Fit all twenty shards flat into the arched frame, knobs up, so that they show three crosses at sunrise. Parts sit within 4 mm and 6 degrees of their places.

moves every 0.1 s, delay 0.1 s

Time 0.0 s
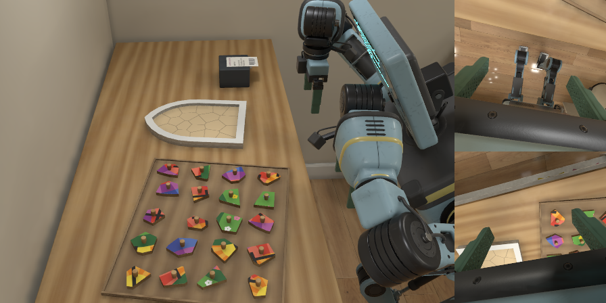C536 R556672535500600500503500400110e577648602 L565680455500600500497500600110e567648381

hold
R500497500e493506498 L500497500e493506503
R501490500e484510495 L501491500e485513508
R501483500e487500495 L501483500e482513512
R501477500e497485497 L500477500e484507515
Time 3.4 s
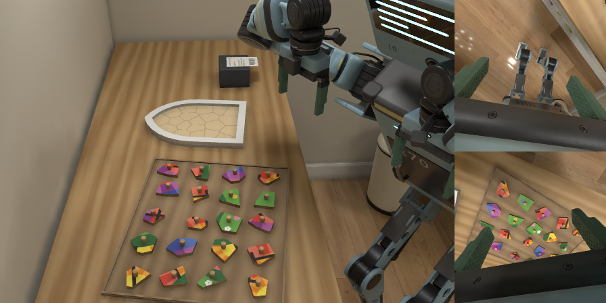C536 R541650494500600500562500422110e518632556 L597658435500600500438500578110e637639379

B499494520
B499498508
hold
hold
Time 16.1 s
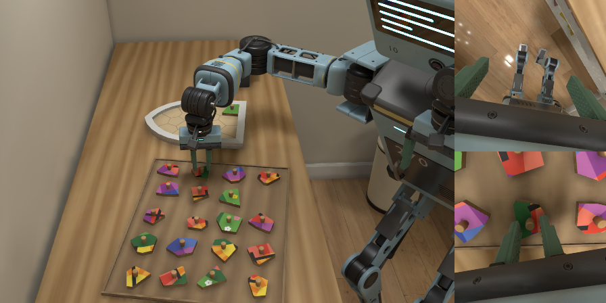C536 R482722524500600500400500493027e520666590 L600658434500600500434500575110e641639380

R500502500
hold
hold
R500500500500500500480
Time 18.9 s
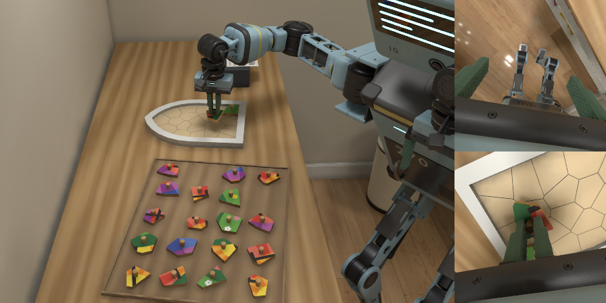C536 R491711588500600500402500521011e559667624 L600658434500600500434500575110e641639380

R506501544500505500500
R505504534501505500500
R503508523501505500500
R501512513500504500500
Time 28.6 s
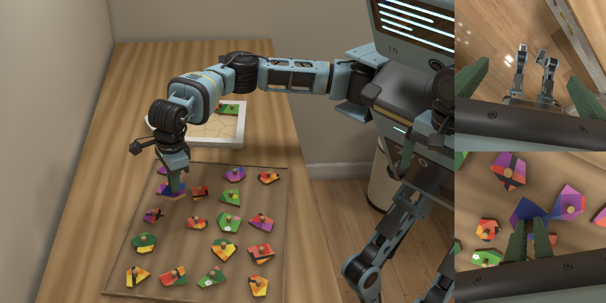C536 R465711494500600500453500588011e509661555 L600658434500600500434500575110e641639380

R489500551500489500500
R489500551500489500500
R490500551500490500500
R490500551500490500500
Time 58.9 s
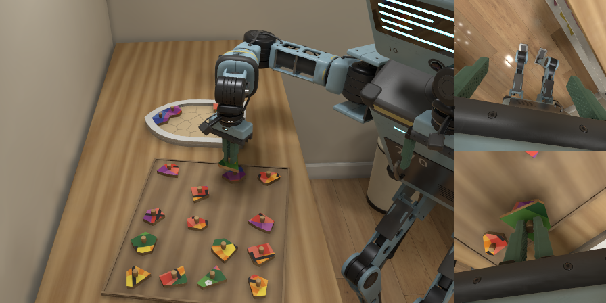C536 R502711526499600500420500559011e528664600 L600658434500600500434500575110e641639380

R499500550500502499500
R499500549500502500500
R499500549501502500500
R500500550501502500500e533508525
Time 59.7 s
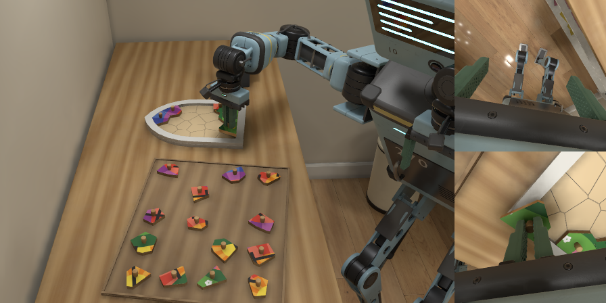C536 R502711566500600499423500564011e553670621 L600658434500600500434500575110e641639380

R500508522500502500500
R499512512
R499515505
R500510502
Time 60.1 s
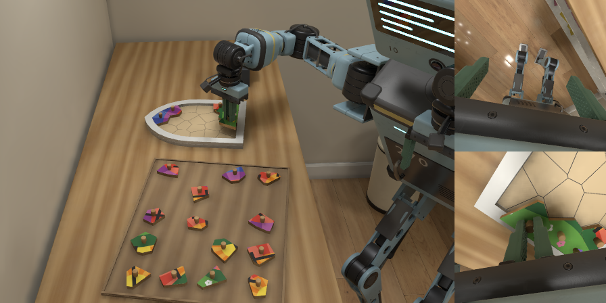C536 R502715576500600500425500566011e561671624 L600658434500600500434500575110e641639380

hold
hold
hold
R500501499
R500502499500501500500
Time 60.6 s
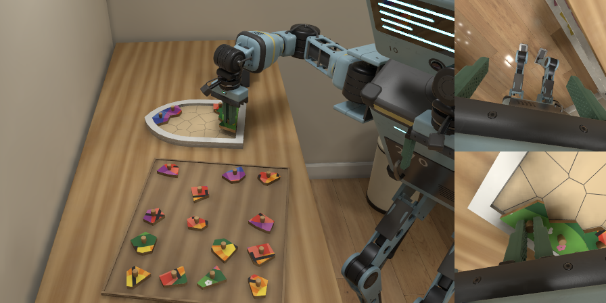C536 R502717577500600500425500566011e561670624 L600658434500600500434500575110e641639380

R500504500
R500505500
R500505500
R500505500e500505499
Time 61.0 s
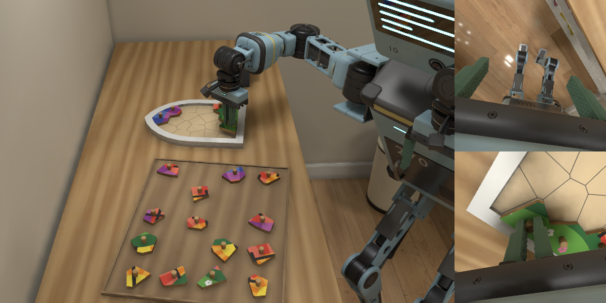C536 R502718577500600500425500566011e561670624 L600658434500600500434500575110e641639380

R501505501e501504500
R501504501
hold
R501502500
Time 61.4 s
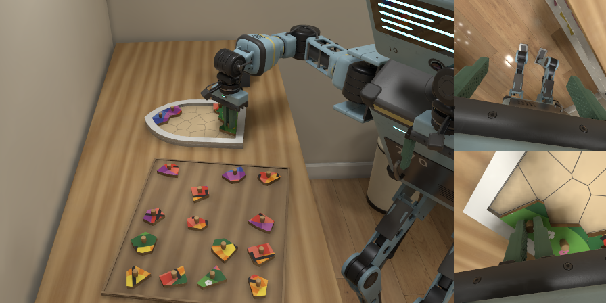C536 R502721577500600500425500566011e562671624 L600658434500600500434500575110e641639380

hold
hold
hold
R500500500500500500516
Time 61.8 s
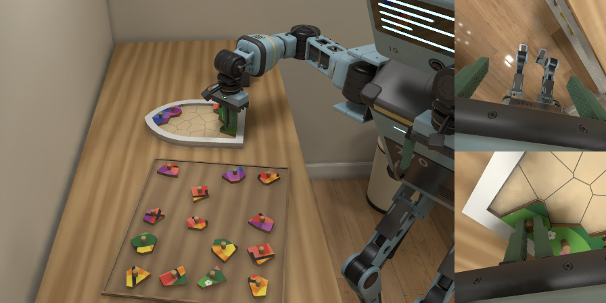C536 R502721577500600500425500566011e562671625 L600658434500600500434500575110e641639380

hold
hold
hold
R500495500500499500500
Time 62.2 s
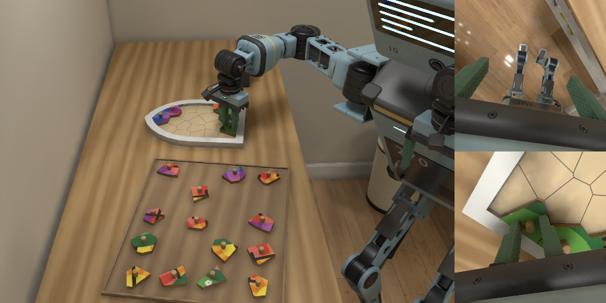C536 R502721577500600500425500566027e562671625 L600658434500600500434500575110e641639380

R500487500500496500500
R501484496500492500500
R502487488500488500500
R504492476501485500500
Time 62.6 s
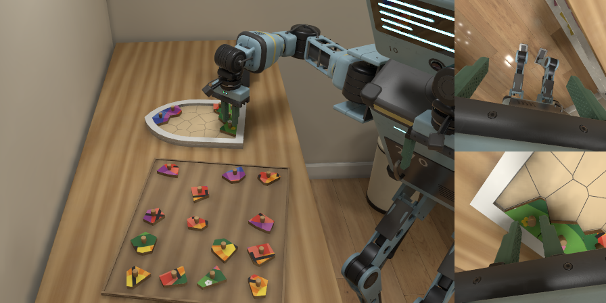C536 R502716576500600500420500560027e561671624 L600658434500600500434500575110e641639380

R507496464501484500500e479498490
R509498454500483500500e473498486
R510500449499484500500e469495483
R510500447500484500500e466493479
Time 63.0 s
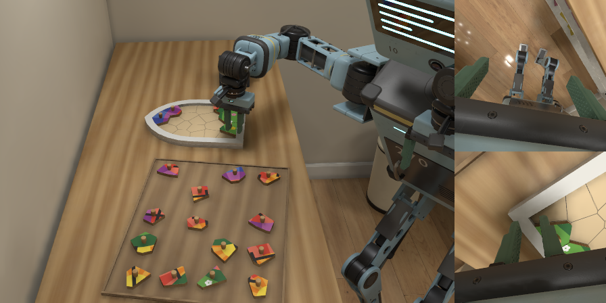C536 R505714559500600500408500538027e553670620 L600658434500600500434500575110e641639380

R511500447500484500500
R511500447500483500500
R511500447500483499500
R510500447499484499500
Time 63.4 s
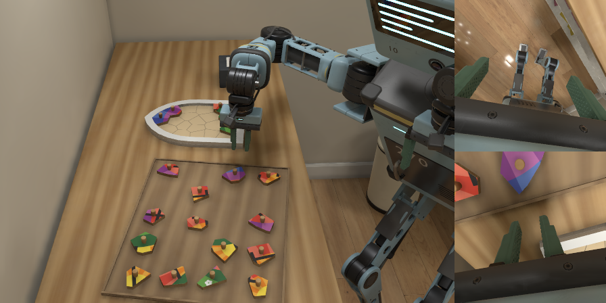C536 R511714533500600501401500511027e532665605 L600658434500600500434500575110e641639380

R510500447499484500500
R511500447499484500500
R511500447500484500500e471490451 Le500500500
R510500446500484500500e474488449
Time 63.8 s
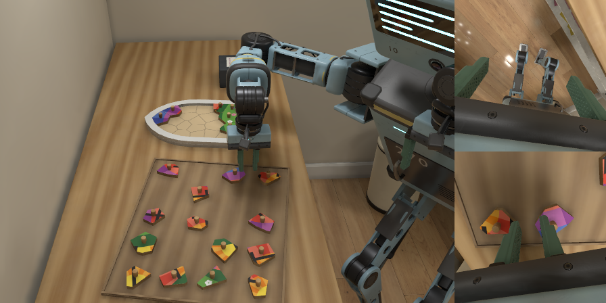C536 R514714512500600500401500490027e521663591 L600658434500600500434500575110e641639380

R510499446499483500500
R510500448499483500500
R510500450500484500500
R509501455500484500500
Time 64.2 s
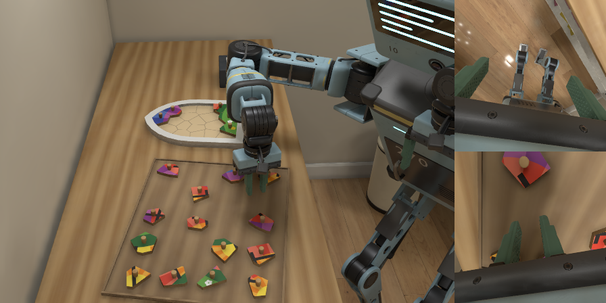C536 R519714487500600501407501462027e510659562 L600658434500600500434500575110e641639380

R508505463499485500500
R505507474499487500500
R503506484499491501500
R501505492499495501500
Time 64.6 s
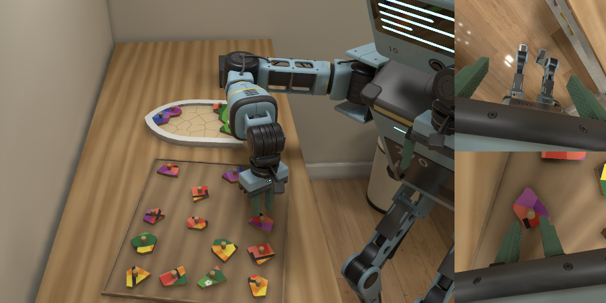C536 R521716475500600500416500446027e509660551 L600658434500600500434500575110e641639380

R501503497500498500500
hold
hold
hold
R499504501
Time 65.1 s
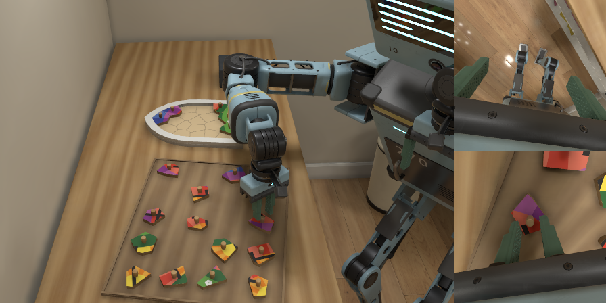C536 R521717473500600500417500444027e509660549 L600658434500600500434500575110e641639380

R499508502
R500510502
R500510501e500502500
R500507500
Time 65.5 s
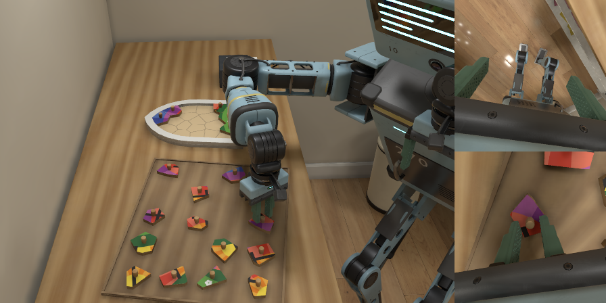C536 R521721474500600500417500444027e508662549 L600658434500600500434500575110e641639380

R500504499
hold
hold
R500500500500500500480
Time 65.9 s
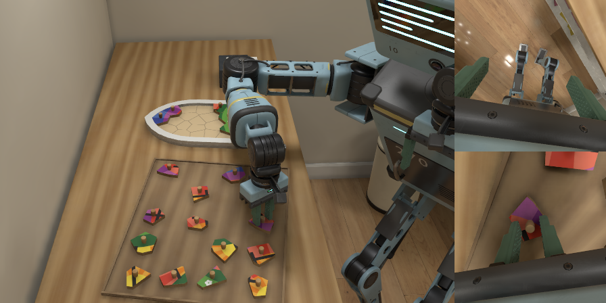C536 R521722474500600500417500444027e508662549 L600658434500600500434500575110e641639380

hold
hold
hold
hold
R500500500500500500496
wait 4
R500490500
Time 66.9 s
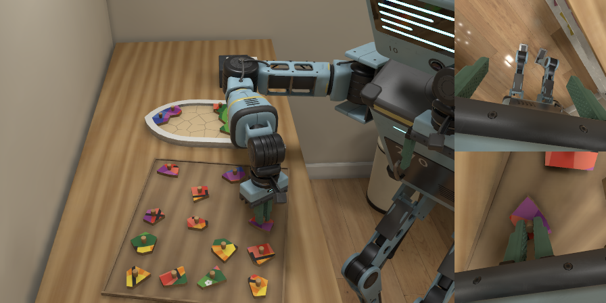C536 R521722474500600500417500444011e508662549 L600658434500600500434500575110e641639380

R500480501500501500500
R499476505500505500500
R496478510500511500500
R492484518500515500500
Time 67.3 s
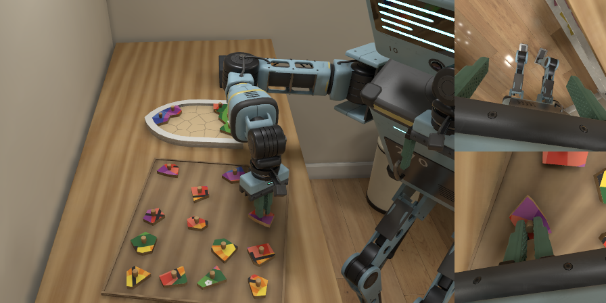C536 R521714475500600500414500448011e509659552 L600658434500600500434500575110e641639380

R488491527500517500500
R486497534500518500500e504498536
R484499539500518500500e508499540
R484500540500518500500
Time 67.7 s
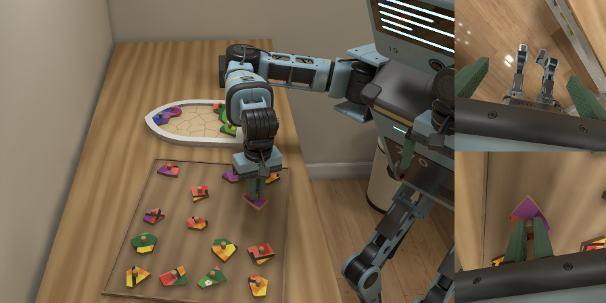C536 R516711488500600500404500472011e511658567 L600658434500600500434500575110e641639380

R484500540500518499500
R483500540501519499500
R483500540501519500500
R483500540500518501500
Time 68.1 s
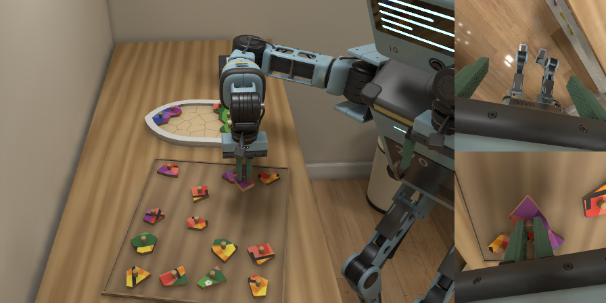C536 R509711506500600500400500500011e517661584 L600658434500600500434500575110e641639380

R484500540500517500500
R484500540500518500500
R483500540500518500500
R483500540501518500500
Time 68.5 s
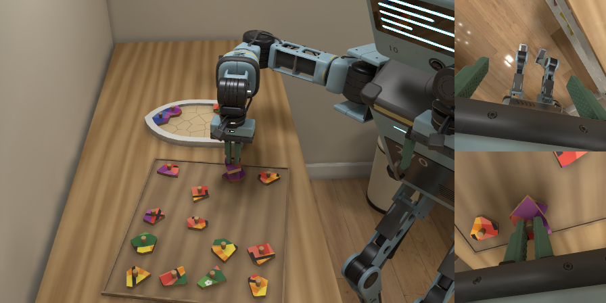C536 R502711523500600499404500527011e526663598 L600658434500600500434500575110e641639380

R483500540501518500500
R483500540500519500500
R484500540500518500500
R484500540500518500500
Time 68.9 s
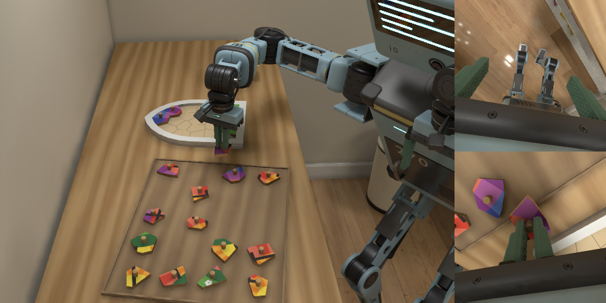C536 R494711541500600500415500553011e534665607 L600658434500600500434500575110e641639380

R483500540500518500500e516506515
R483500540501518500500e515507513 Le499502500
R484500540501518500500e514505511
R484500539500518501500e513502510
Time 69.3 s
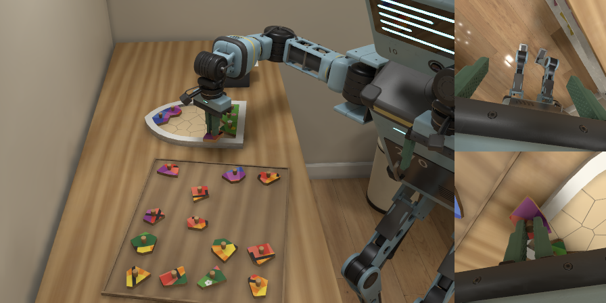C536 R487711558500600500433500574011e541667613 L600658434500600500434500575110e641639380

R484501540500518500500e512502508
R483500540500518500500e509502506
R483500540501518500500e507503504
R484500540501519500500e504502503
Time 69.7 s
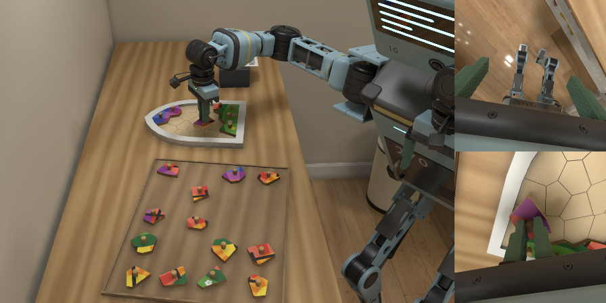C536 R480711576500600499456501590011e545668616 L600658434500600500434500575110e641639380

R484500540501518500500e503501502
R484500540500518501500e501500501
R484500539500518501500e499500499
R484500537501518500500
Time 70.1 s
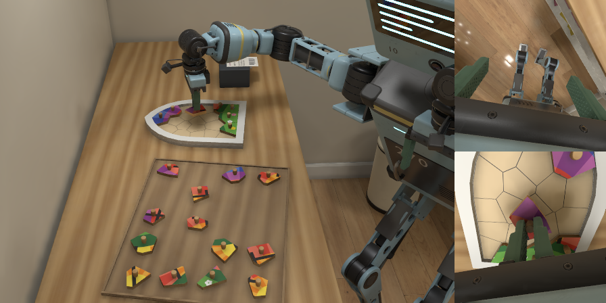C536 R474711594500600499482501598011e545668616 L600658434500600500434500575110e641639380

R486500533501518500500
R489504526501517500500
R492508518500515501500
R496512510500510501500
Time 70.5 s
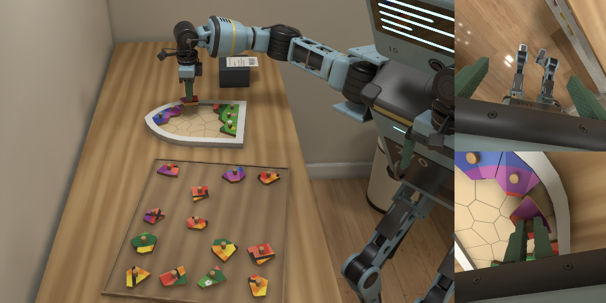C536 R468712607500600500509500600011e543668615 L600658434500600500434500575110e641639380

R498514504500506500500
R499510501
hold
hold
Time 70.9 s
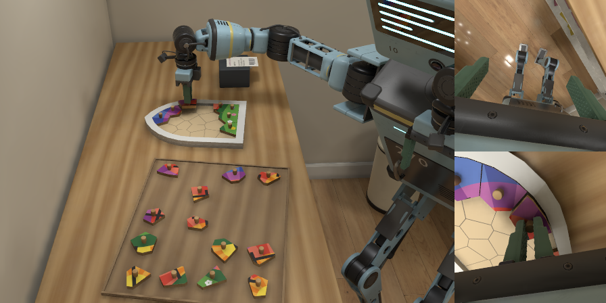C536 R467717609500600500517500599011e543668615 L600658434500600500434500575110e641639380

hold
hold
R501502500
R501504500
R500505500
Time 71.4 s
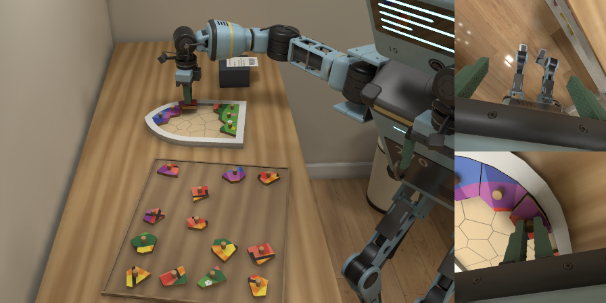C536 R468718609500600500516500599011e544668615 L600658434500600500434500575110e641639380

R500505500
R500506500
R500505501
R499503501
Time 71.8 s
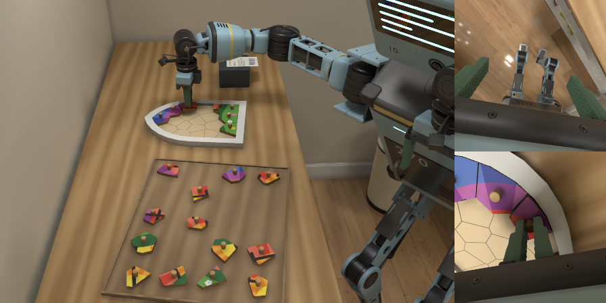C536 R468720609500600500516500599011e544668615 L600658434500600500434500575110e641639380

R499502501
R499502501
R500502500
R500501500
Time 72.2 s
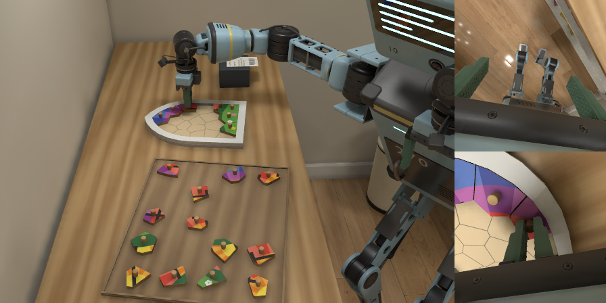C536 R467721609500600500516500599011e544668615 L600658434500600500434500575110e641639380

hold
hold
hold
R500500500500500500516
hold
